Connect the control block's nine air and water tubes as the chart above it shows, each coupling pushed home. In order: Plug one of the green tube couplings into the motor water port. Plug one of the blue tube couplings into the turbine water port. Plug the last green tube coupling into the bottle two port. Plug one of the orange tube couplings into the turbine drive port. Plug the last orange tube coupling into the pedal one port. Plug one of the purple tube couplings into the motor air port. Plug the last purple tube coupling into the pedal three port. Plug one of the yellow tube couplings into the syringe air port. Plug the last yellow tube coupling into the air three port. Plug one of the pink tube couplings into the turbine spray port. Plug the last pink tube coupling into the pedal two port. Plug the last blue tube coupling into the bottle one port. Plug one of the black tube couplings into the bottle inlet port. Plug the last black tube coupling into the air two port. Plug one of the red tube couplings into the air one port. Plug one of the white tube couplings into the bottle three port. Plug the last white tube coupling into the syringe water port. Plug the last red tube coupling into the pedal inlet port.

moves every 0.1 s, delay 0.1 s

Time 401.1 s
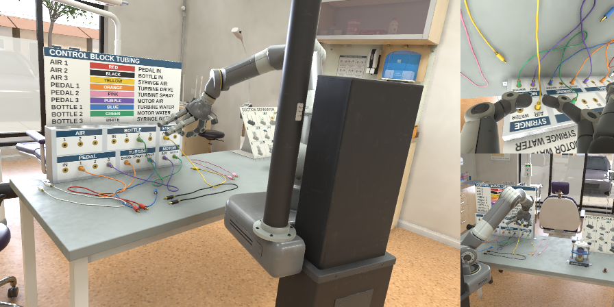C513 R462564596454588508450481416017t500479658i530624657m500519660r470626656e559480520

R533511532505473496500r500499501e517539530
R527522528504478497500
R513537518503486499500
R503549511502494499500
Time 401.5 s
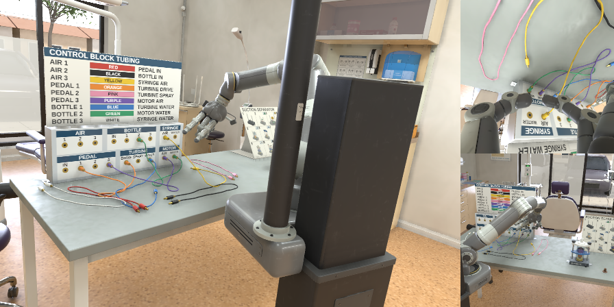C513 R473571607456590499478488403017t500479658i530624657m500519660r470625656e563495531

R499550506
R497543504500500500500
R498530502
R499517501
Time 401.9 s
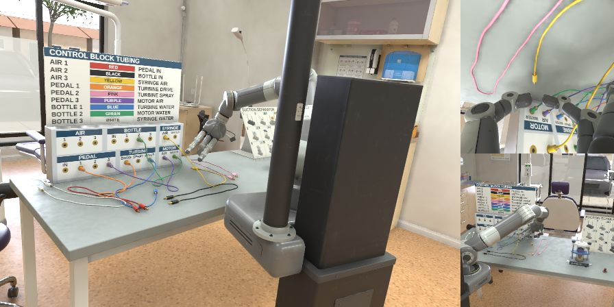C513 R472592609457590498481489402017t500479658i530624657m500519660r470625657e562504537

R500506500
R501502499
hold
hold
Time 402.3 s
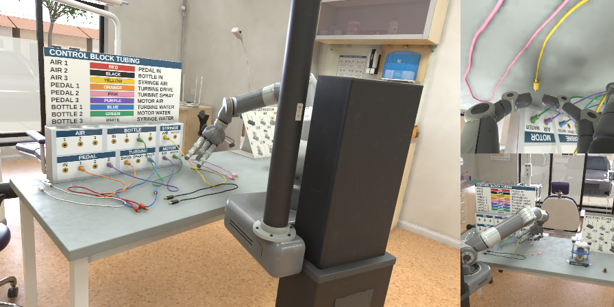C513 R472594609457590498481489402017t500479658i530624657m500519660r470625657e563505537

R500505499t500501499m500499499
R500511498m500499500
R500518498t500501500
R500521498
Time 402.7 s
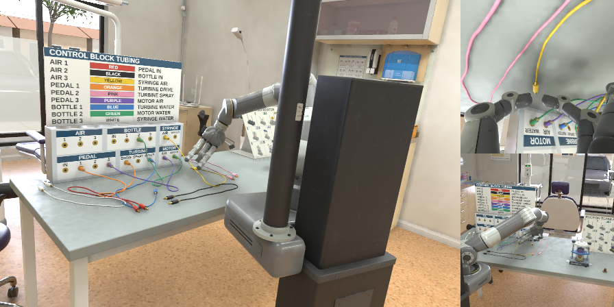C513 R472598609457590498481489402016t500479658i530624657m500518660r470625657e563506538

R500518498
R500513499
R500508500
R500504500
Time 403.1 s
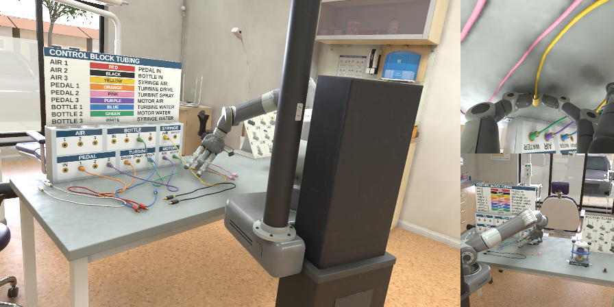C513 R472605608456590498481489402015t500480658i530624657m500518660r470625657e563509539

R500503500
hold
Rt500499501
hold
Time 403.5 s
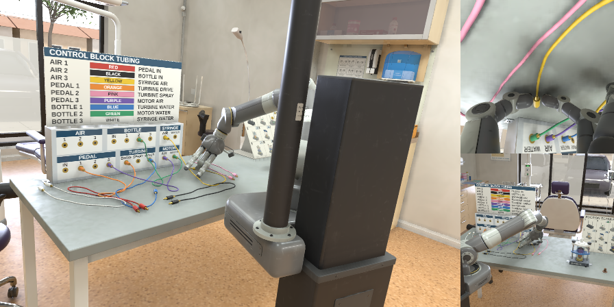C513 R472605608457590499481489402014t500481657i530624657m500518660r470625657e563509539

Rt500498501
R500501499
R500500498t500498502
R499502499t500498502
R499503499
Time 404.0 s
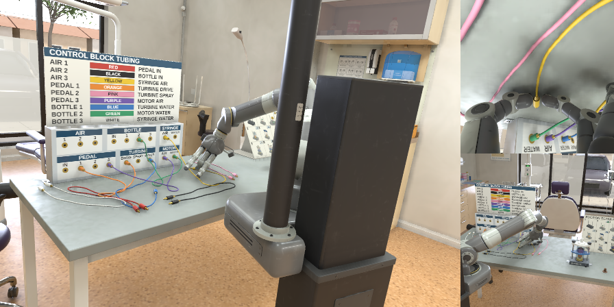C513 R472605608457590499481489402015t500480657i530624657m500518660r470625657e563509539

R499504499
hold
Rt500498502
hold
Rt500503502m500496500
Rt500504501m500495500
Rm500495500
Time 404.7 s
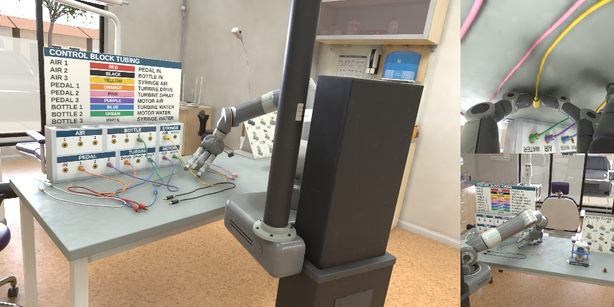C513 R472605608457590499481490402012t500481657i530624657m500516660r470625657e563509539

Rt500504501m500495500
Rt500503501m500495500
Rt500501499i500499501m500495497
Rt500507496i500496504m500484491r500496503
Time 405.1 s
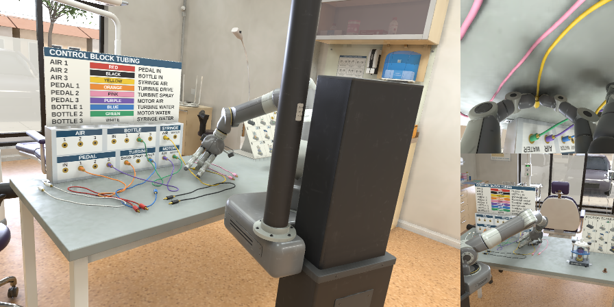C513 R472605608457590499481490402005t500485658i530624657m500513662r470625657e563509539

Rt500513492i500493506m500475483r500493506
Rt500515491i500492506m500473481r500493506
Ri500492506r500492506
Ri500492506r500492506
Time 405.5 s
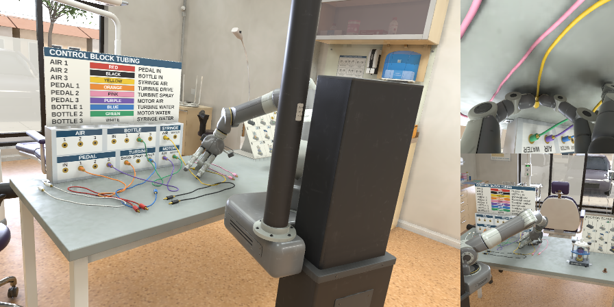C513 R472605608457590499481490402005t500484657i530617663m500513661r470619662e563509539

Rt500515491i500492505r500492506
Ri500492505r500492505
Ri500505496r500505496
Ri500511491r500512491
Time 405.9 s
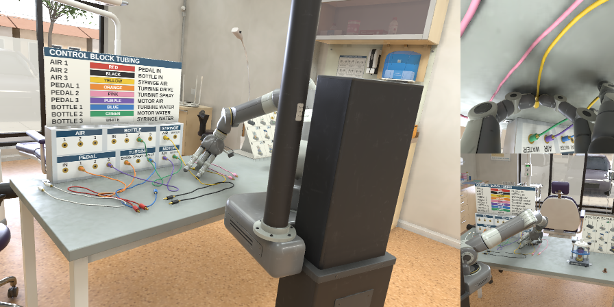C513 R472605608457590498481489402005t500484657i530615664m500513661r470609669e563509539

Ri500513489r500514489
Ri500511491r500511491
Ri500504496
Ri500500501r500505495
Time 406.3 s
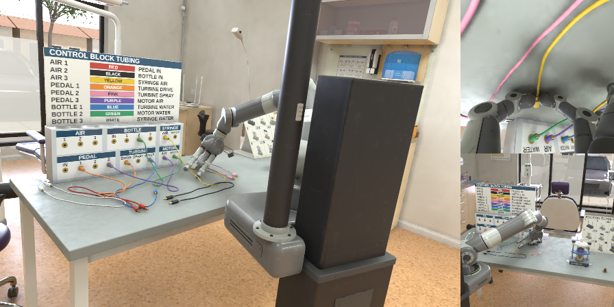C513 R472605608456590498481489402005t500485657i530628653m500513661r470624658e563509539

hold
hold
hold
hold
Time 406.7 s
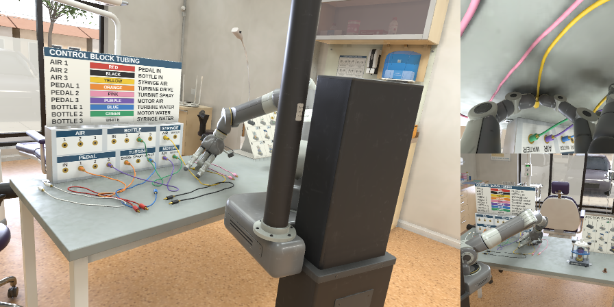C513 R472605608456590499481489402005t500485657i530626655m500513661r470622659e563509539

R500500500
R500496500
R501486499
R502474498
R506463493
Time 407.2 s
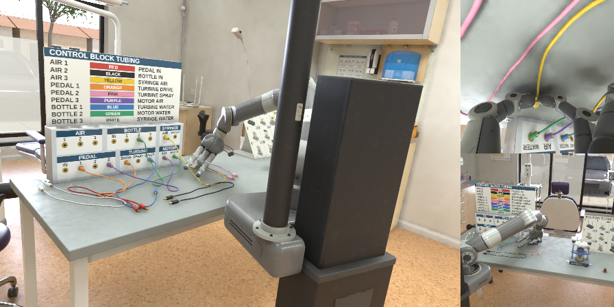C513 R473599607456590499481489402005t500485657i530626655m500513661r470622659e563506537

R509458486
R506460478500501500500
R497467471499502500500e509473480
R480479466498503500500
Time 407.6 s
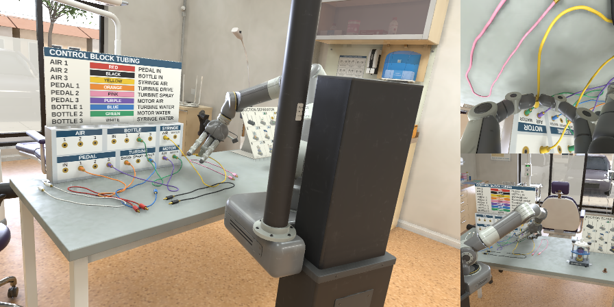C513 R474582598456590500479489403005t500485657i530626655m500513661r470622659e568492528

R466488463498504500500
R458493460498505500500
R457495459498506501500
R457495459498505501500
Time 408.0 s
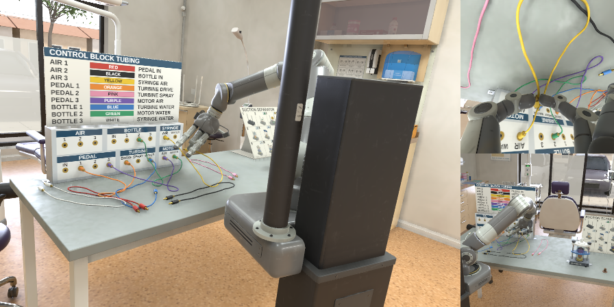C513 R460579583456590501473487405005t500485657i530626655m500513661r470622659e561483523

R456495459498505501500
R456495459499505501500
R456495459499506501500
R457495460498506501500
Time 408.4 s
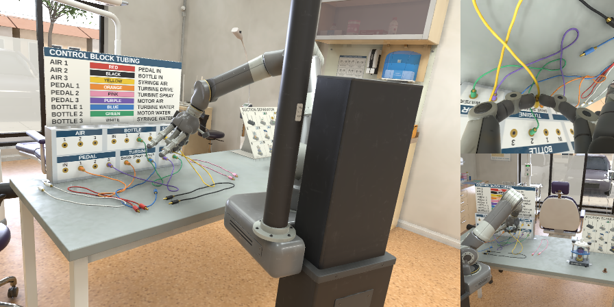C513 R441576564455589502464485408005t500485657i530626655m500513661r470622659e549476517

R456495460498505501500
R456494461499506501500
R454492463499508502500
R451491469497512502500
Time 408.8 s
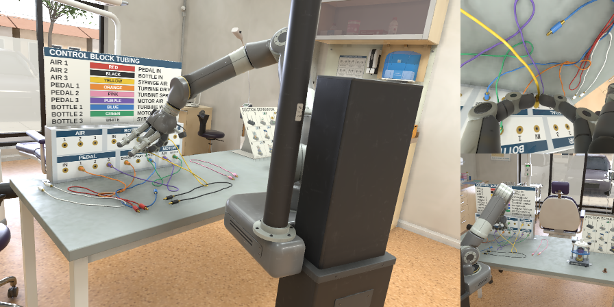C513 R418574544454589505454481413005t500484657i530626655m500513661r470622659e534472509

R450490476496516503500
R452491484497516503500
R457493491498514503500
R468499500499509502500
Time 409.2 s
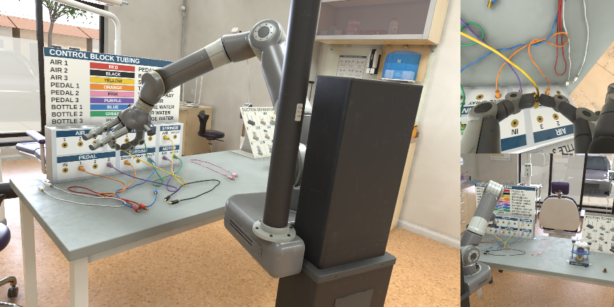C513 R397570536453588511436475427005t500484657i530626655m500513661r470622659e517472503

R480503507500504501500
R490504509
R495502506
hold
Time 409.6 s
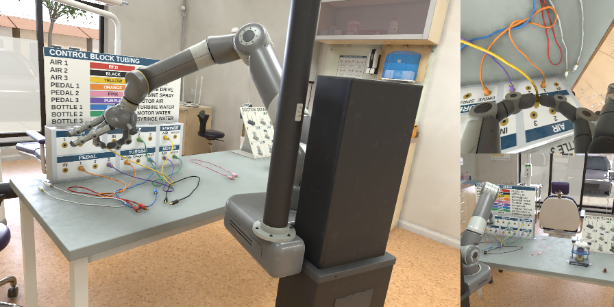C513 R391571539453587513433474430005t500484657i530626655m500513661r470622659e512475504

R500500501
hold
R500500501500500501500
hold
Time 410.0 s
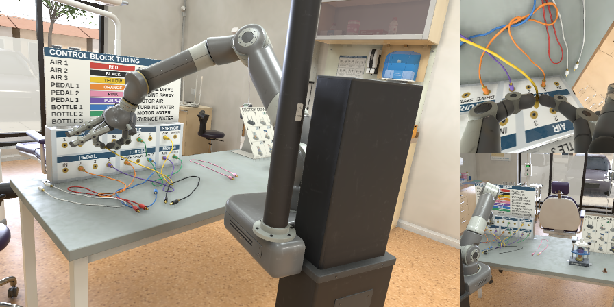C513 R391571539452587513434474430005t500484657i530626655m500513661r470622659e512475504

hold
R498500502
R495500506
R491500510500501500500
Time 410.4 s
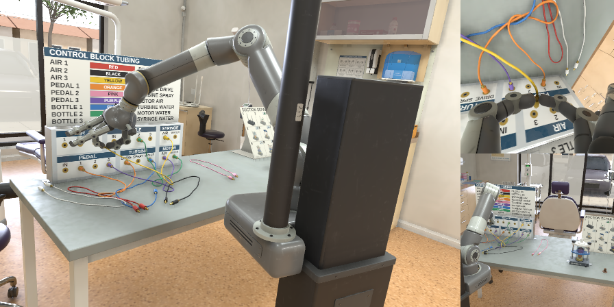C513 R390571540452587513434474430005t500484657i530626655m500513661r470622659e511476505

R489500513
R489500512501501500500
R490500511
R492501508
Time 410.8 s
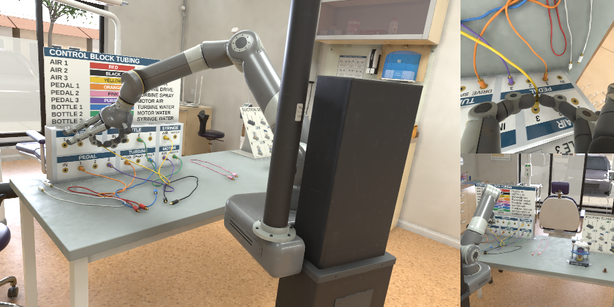C513 R385571545453587514433474430005t500484657i530626655m500513661r470622659e507481507

R494502507
R495501505
R496500505
R495499507
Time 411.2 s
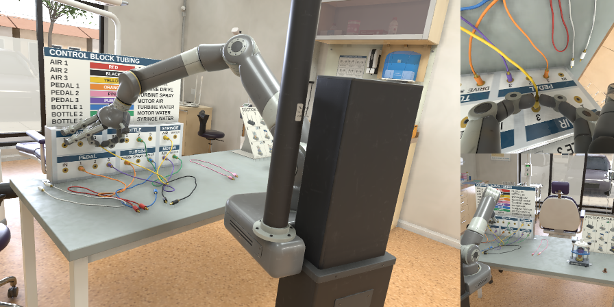C513 R382572547453587514433474431005t500484657i530626655m500512661r470622659e505483508

R495499509
R495500509
R494499511
R494499511
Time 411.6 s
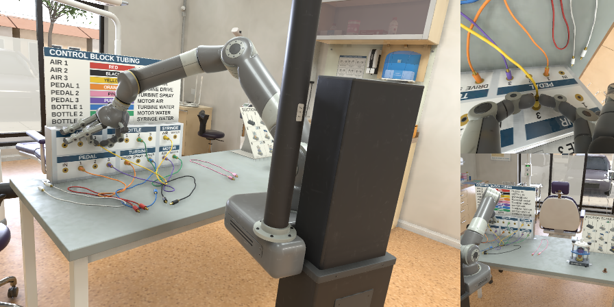C513 R381572549453587513433474430005t500484657i530626655m500513661r470622659e503485509

R494499511r500505495
Rr500505495
hold
hold
R497500507
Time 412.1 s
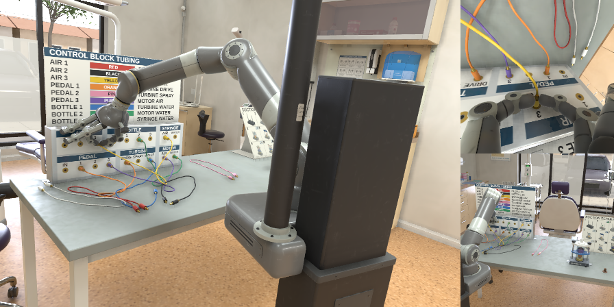C513 R381572550452587513435475429005t500484657i530626655m500513661r470623659e503486510

R497500505r500505495
R498500503
R499500501
hold
hold
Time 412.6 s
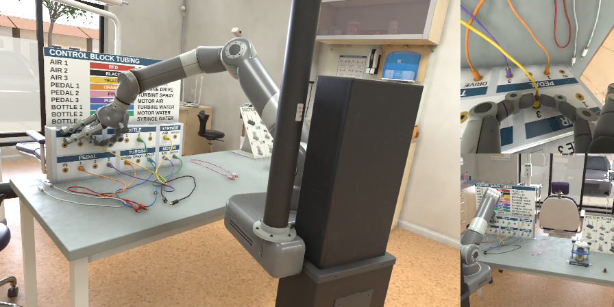C513 R381572550452586514434475429005t500484658i530626655m500512661r470623659e504485509

Rt500512493m500479486r500502498
Rt500504498m500492496r500502499
Rt500499500m500501500r500501500
Rt500498500m500502500
Rt500496500m500504500r500498502
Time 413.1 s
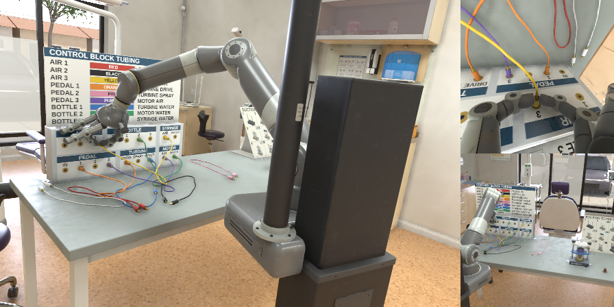C513 R381572549452587514434475429007t500483658i530626655m500513661r470623658e504485509

Rt500495500m500505500r500499501
Ri500499501m500506500r500501499
Rt500498500m500504499r500502498
Rm500502499
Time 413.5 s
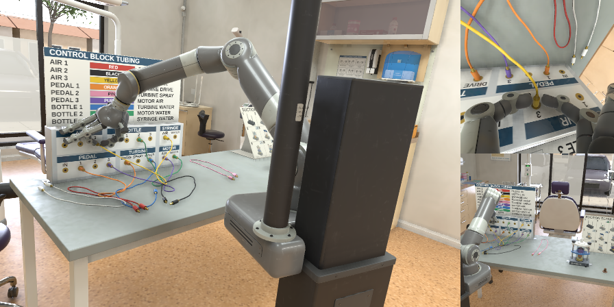C513 R381572550452586514434475429017t500479657i530626656m500519660r470623659e504485509

Ri500499501r500502498
R499499501499502499500r500503497
R501497501
R503494499
R509489494m500499500
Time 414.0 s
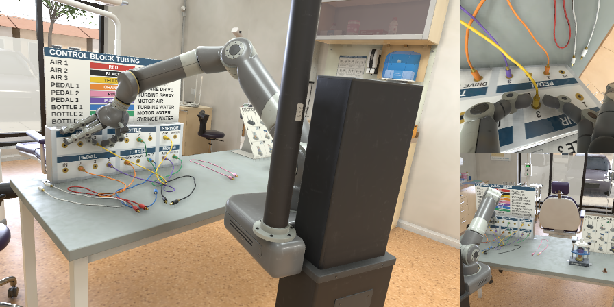C513 R381571549452587514434475429017t500479658i530625657m500519660r470623659e504484509

R517486488r500504496
R526487478
R533490472500503500500r500503497
R538493478500509499500
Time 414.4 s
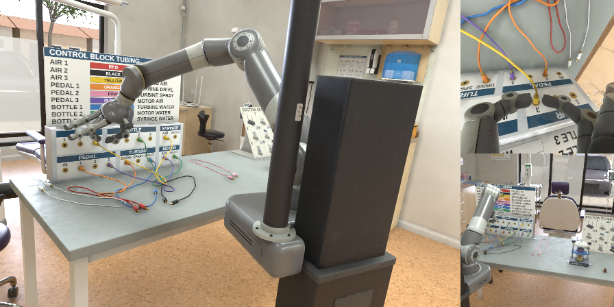C513 R390566543452587514433474431016t500479658i530625657m500518660r470623659e514473502

R542495490500517499500
R545498507500528498500
R548499521499536498500
R548499528500540498500e499490476
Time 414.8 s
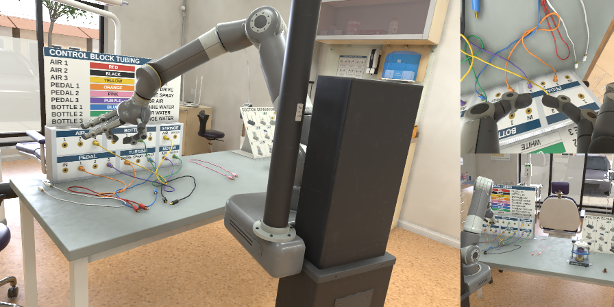C513 R409564542460587529413475457016t500479658i530625657m500518660r470623659e520462486

R549500532500541497500e495495485
R549500532500541497500
R548500531500542497500
R549500532500542497500
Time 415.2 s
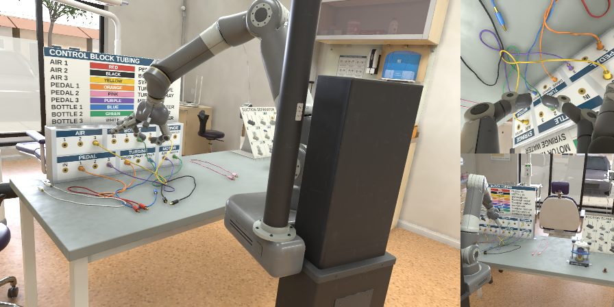C513 R432564556486588545404477516016t500479658i530625657m500518660r470623659e518461481

R549500532499542497500
R549500532499542497500
R549501532499541497500
R549501532498541498500
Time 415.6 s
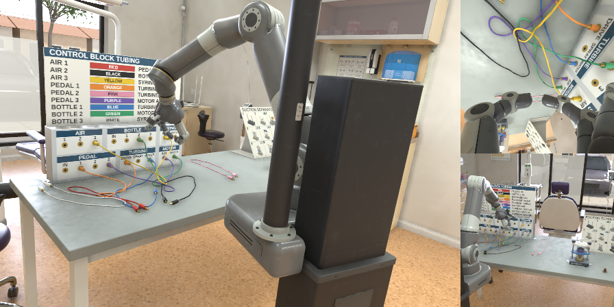C513 R454564570518589542433480571016t500479658i530625657m500518660r470623659e513465487

R549500532498542498500
R550501532498541498500
R549502531498541499500
R548507529498541500500
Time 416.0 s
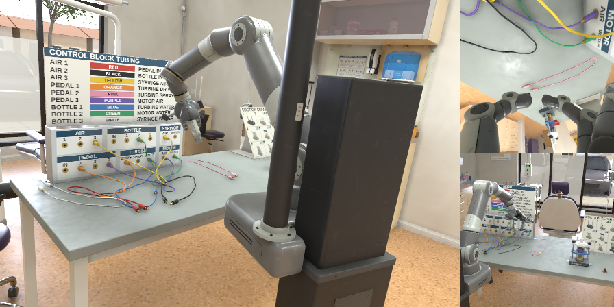C513 R476564584540590520489484598016t500479658i530625657m500518660r470623659e508474500

R545515527498539500500
R542525523498538500500
R541533520498538500500
R539538518499537501500
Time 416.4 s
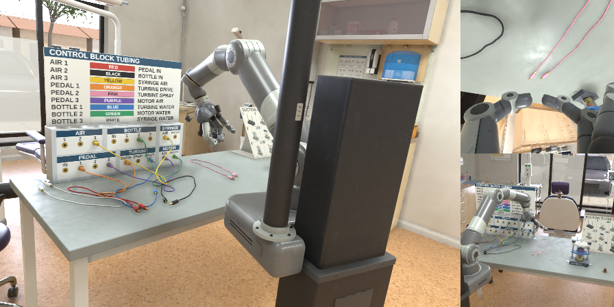C513 R496573595543590490548487587016t500479658i530625657m500518660r470623659e509490517

R537539517499536501500e520538538
R532536514499531501500
R525532511500523501500
R514522506500513501500
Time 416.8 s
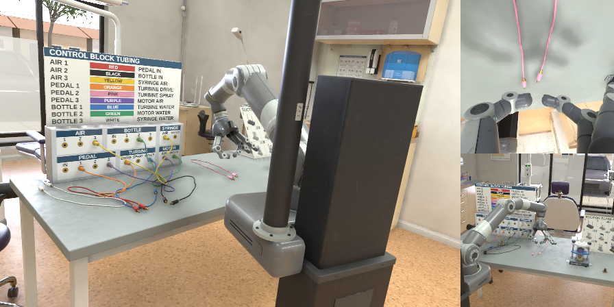C513 R511589602531590469585489552016t500479658i530625657m500518660r470623659e516505532

R505513502500506501500
R501505501501502500500
R501501500
hold
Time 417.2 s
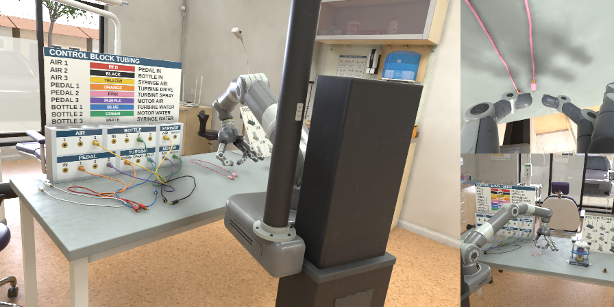C513 R513594603527590466589489543016t500479658i530625657m500518660r470623659e517507533

hold
R499505500m500499500r500502498
R499511499t500501500m500500501r500503497
R499518498m500500501
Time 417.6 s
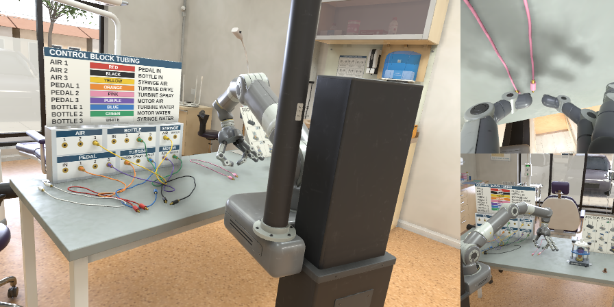C513 R513597602528590466589489544016t500479658i530625657m500518660r470622659e517508533

R499521499m500501500
R500519499500499500500m500500499
R500514500
R500508499
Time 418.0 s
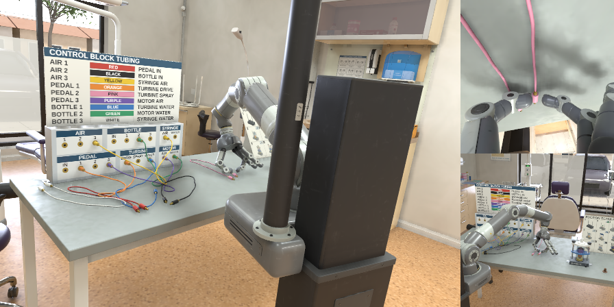C513 R513604602528590466589489545015t500480658i530625657m500518660r470622659e517511535

R500504500
hold
Rt500499502
hold
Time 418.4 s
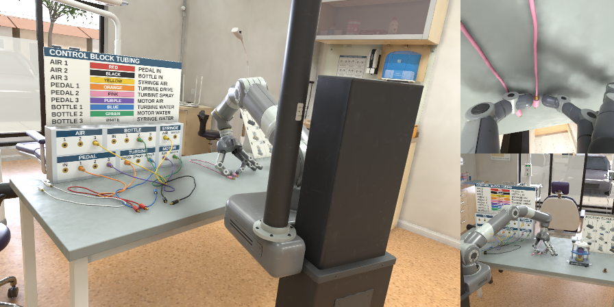C513 R512605602527590467589490545014t500481656i530625657m500518660r470622659e517511534

hold
Rt500503501m500495500r500503497
hold
Rt500504501
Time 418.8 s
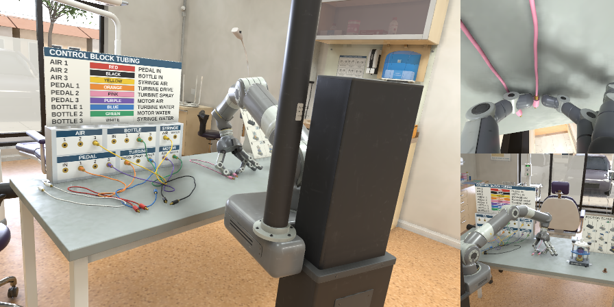C513 R512605602527590467589490545009t500482657i530625657m500515660r470622660e517511534

Rt500503501m500495500r500503497
Rt500503501m500495500
Rt500499501m500499500
Rt500505497i500498502m500489494r500502498
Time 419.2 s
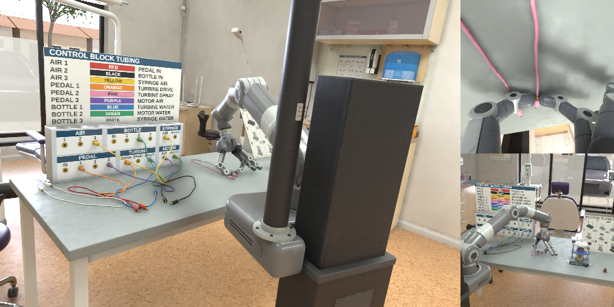C513 R512605602527590467589490545006t500484657i530625657m500513661r470621660e517511534

Rt500511493i500494505m500480487r500498501
Rt500516491i500492507m500474482r500495504
Ri500492506r500493505
Ri500492506r500495504
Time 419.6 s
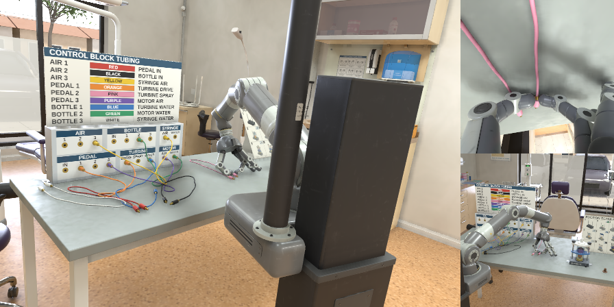C513 R512605602527590467589490545005t500484657i530618663m500513661r470613667e517511534

Ri500492506r500497502
Ri500492506r500499500
hold
Ri500492506r500501499
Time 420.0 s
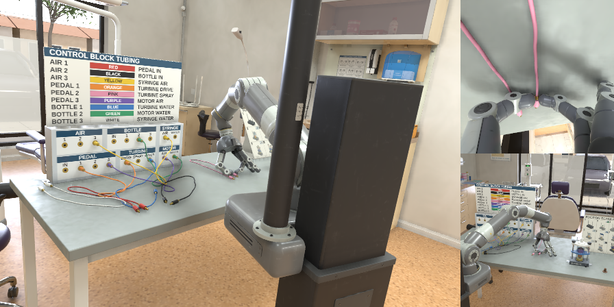C513 R512605602528590467589489545005t500484657i530615665m500513661r470604673e516511534

Ri500509492r500506496
Ri500513488r500506496
Ri500512490
Rm500473482r500506496
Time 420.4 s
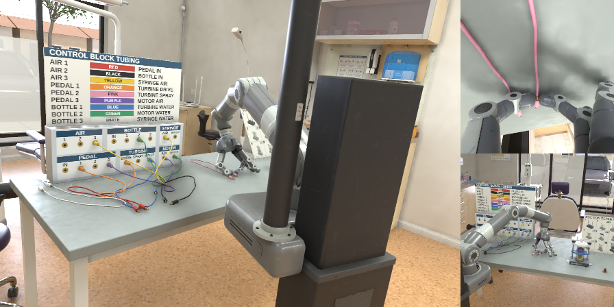C513 R512605602528590467589489545005t500484657i530621660m500513661r470605672e516511534

hold
Ri500501499r500506496
Rr500506496
hold
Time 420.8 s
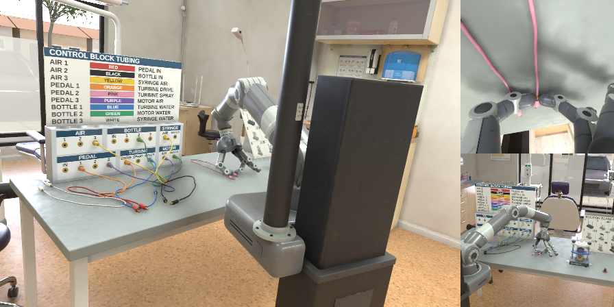C513 R512605602528590467589489545005t500484657i530626656m500513661r470610669e517511534

hold
hold
R501501499
R501497499
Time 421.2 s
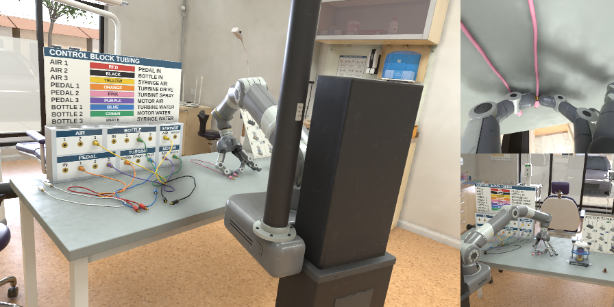C513 R512605602528590467589489545005t500484658i530626656m500512661r470613667e517511534

R500487499500499500500
R497474499500496500500
R491463497500488500500
R485456494500479500500
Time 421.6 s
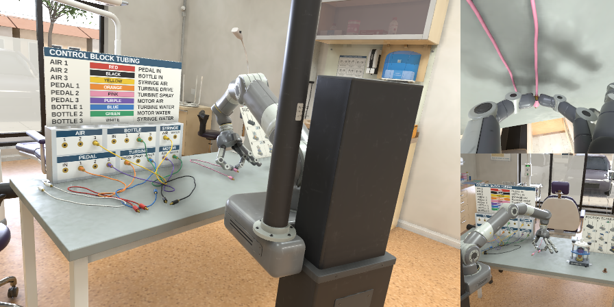C513 R511595602530590470585489552005t500484658i530626656m500512661r470613667e516505531

R478451490499469501500
R473449488498461501500
R471452487499458500500
R470458486499458499500
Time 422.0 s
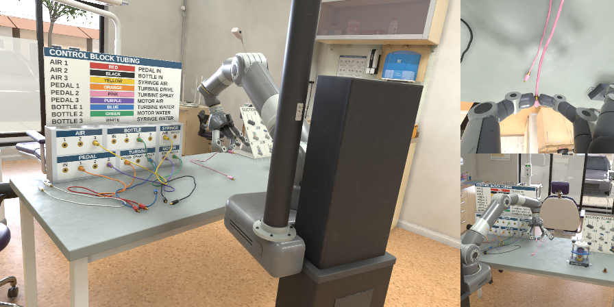C513 R499571596541591492536491593005t500484658i530626656m500512661r470613667e511487517

R468471484498458499500
R467484482498457500500
R466493480499457500500e509472469
R465497479499457500500
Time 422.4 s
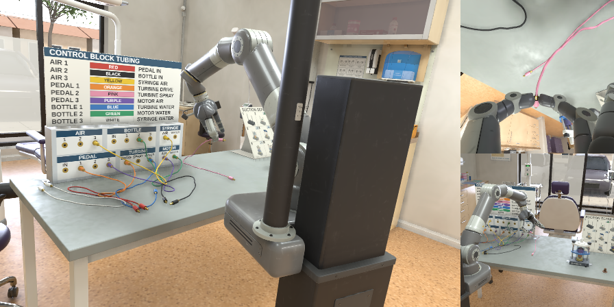C513 R486565589540591515478493597005t500484658i530626656m500512661r470613667e513473502

R464500479499457499500
R464500478499456499500
R465499478499456500500
R466499479499457500500
